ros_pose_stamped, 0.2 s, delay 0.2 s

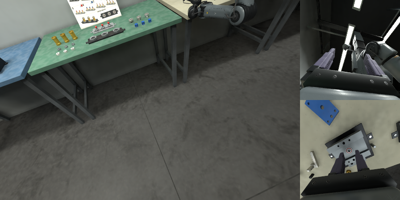R 558 -321 932, 1 0 -100, -30 -96 0, 33. L 227 291 1115, -5 -21 98, -100 8 -4, 90. Base. Camera -649 905 1301, 61 -7 -79, -33 -93 -17
right_pose: {position: {x: 0.5579, y: -0.3208, z: 0.9318}, orientation: {x: 0.989, y: -0.150, z: 0.003, w: 0.000}}
right_gripper: {position: 0.0334}
left_pose: {position: {x: 0.2270, y: 0.2907, z: 1.1146}, orientation: {x: 0.060, y: -0.091, z: 0.677, w: 0.728}}
left_gripper: {position: 0.0900}
base: {forward: 0.0000, left: 0.0000, turn_left: 0.000}

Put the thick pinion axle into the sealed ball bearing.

right_pose: {position: {x: 0.5462, y: -0.3529, z: 0.9847}, orientation: {x: 0.910, y: -0.415, z: 0.000, w: 0.001}}
right_gripper: {position: 0.0224}
left_pose: {position: {x: 0.2269, y: 0.2905, z: 1.1146}, orientation: {x: 0.060, y: -0.091, z: 0.677, w: 0.728}}
